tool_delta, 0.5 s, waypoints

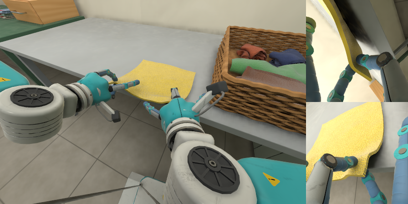R 59 225 204, 5 39 92, 17 90 -40, 1, tips 0 -8 120, 81 0 120, 0 6 119, -80 0 120. L -123 224 285, 28 39 87, 5 91 -42, 0, tips 0 8 120, 76 0 122, 0 -6 119, -82 0 119. Base. Head 17 49. Camera 265, 0 75 66, 100 0 0

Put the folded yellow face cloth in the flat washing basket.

R515465502490497498499t500516488i504500497m500476481r504500501 L508465495491495498499t500482487i501500500m500526479r497500498 B500500500 E500500
